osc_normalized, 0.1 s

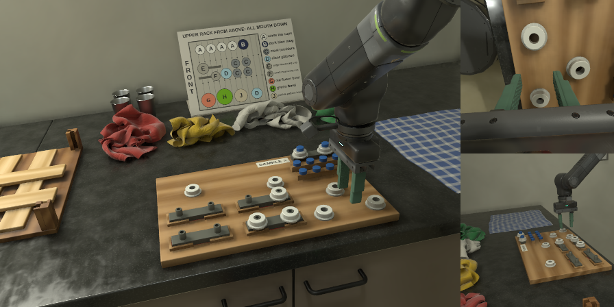R 544 132 930, 0 0 -100, 97 23 0, 44. Base. Camera -99 319 1375, 88 6 -48, 3 -100 -8

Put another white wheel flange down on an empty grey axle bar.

[0.020, -0.092, -0.002, 0.000, 0.000, 0.000, 0.20, 0.000, 0.000, 0.000]
